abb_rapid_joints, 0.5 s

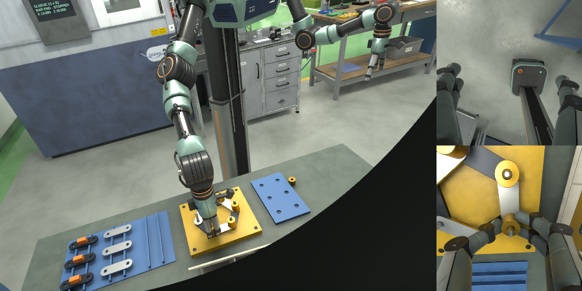R joints 5 48 47 53 -67 0, 345 -651 47, 0 0 -100, 84 -54 0, 16, tips 0 -17 145, 12 16 146, -12 16 146. L joints 18 4 97 5 -115 91, 498 260 210, 0 0 -100, 0 -100 0, 126, tips 0 75 145, 12 -74 147, -12 -74 147. Torso joints 945. Base. Camera 738 -942 680, -59 56 -58, 75 65 -14
T_ROB_R: MoveAbsJ [4.9,47.8,47.5,53.2,-67.0,-0.4], vmax, fine, tool0;
T_ROB_R: g_MoveTo 15.7;
T_ROB_R: Set_thumb [0.0,-16.9,145.0];
T_ROB_R: Set_index [11.5,15.9,146.2];
T_ROB_R: Set_middle [-11.5,15.9,146.2];
T_ROB_L: MoveAbsJ [17.9,4.3,97.1,4.6,-114.9,90.6], vmax, fine, tool0;
T_ROB_L: g_MoveTo 126.1;
T_ROB_L: Set_thumb [0.0,75.1,145.4];
T_ROB_L: Set_index [11.5,-74.1,146.5];
T_ROB_L: Set_middle [-11.5,-74.1,146.5];
Set_torso [945.1];
Set_base [0.0,0.0,0.0];

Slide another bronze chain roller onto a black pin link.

T_ROB_R: MoveAbsJ [2.9,49.4,50.8,54.6,-67.9,1.4], vmax, fine, tool0;
T_ROB_R: g_MoveTo 17.9;
T_ROB_R: Set_thumb [0.0,-19.0,145.0];
T_ROB_R: Set_index [11.5,18.1,146.3];
T_ROB_R: Set_middle [-11.5,18.0,146.3];
T_ROB_L: MoveAbsJ [17.8,4.4,97.2,4.6,-115.0,90.6], vmax, fine, tool0;
Set_base [0.0,-0.1,0.0];
